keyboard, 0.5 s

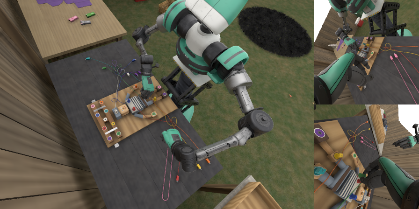R 10 809 477, -41 86 -31, 61 0 -79, 2, tips 21 35 125, 20 58 126, 5 45 116, -9 33 67, -20 34 60. L 136 706 176, -20 98 -1, 4 0 -100, 9, tips 21 -30 124, 21 -63 125, 5 -44 116, -9 -33 67, -20 -34 60. Base. Camera 928, 11 88 46, 99 -12 0

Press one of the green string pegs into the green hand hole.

R> d61 f37 s56 k9 q26 j7 x2
